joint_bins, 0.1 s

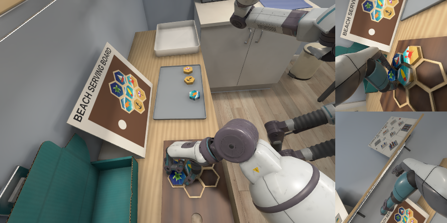R joints 105 56 -22 133 -144 77 -47, 679 -237 489, 74 67 3, 66 -74 11, 119, tips 21 -14 152, 30 130 154, 6 130 155. L joints 105 59 -58 113 50 -78 10, 799 324 40, 24 42 -88, -87 49 0, 28, tips 22 -25 153, 22 -90 154, 9 -55 78. Torso joints 292. Camera 771 471 571, 10 -61 -78, -99 -2 -11

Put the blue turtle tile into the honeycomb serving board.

128 128 128 128 128 128 128 255 128 128 128 128 128 128 128 128 128 128 128 128 128 128 128 128 60 128 130 128 128 126 128 128 128 128 128
